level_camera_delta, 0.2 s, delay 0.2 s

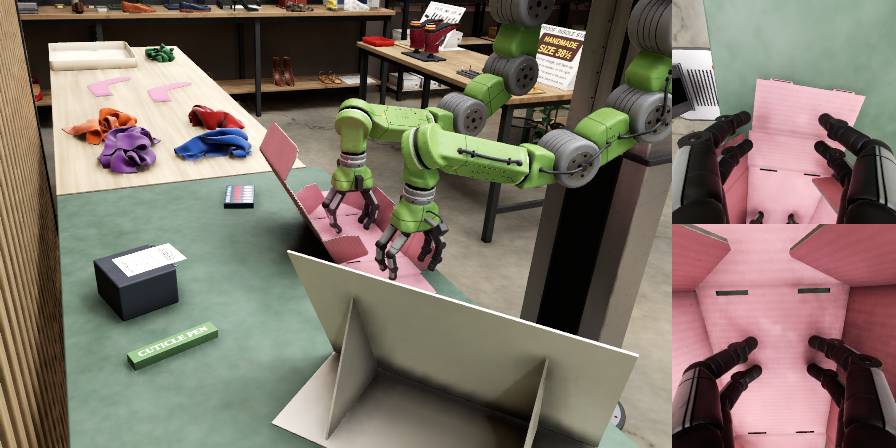R 58 619 1295, 1 100 -1, 94 0 34, 56, tips 19 -36 147, 18 35 147, -18 35 147, -18 -35 147. L 168 591 1050, -3 100 6, -89 0 -46, 75, tips 18 46 147, 18 -45 147, -18 -45 147, -18 46 147. Base. Camera 637, 2 43 90, 100 -4 0

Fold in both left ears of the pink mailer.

R503515501499500500499t500501500i500500502m500498501r500499501 L502501497499499499500t500500500i500501500m500500500r500499500 B500500500
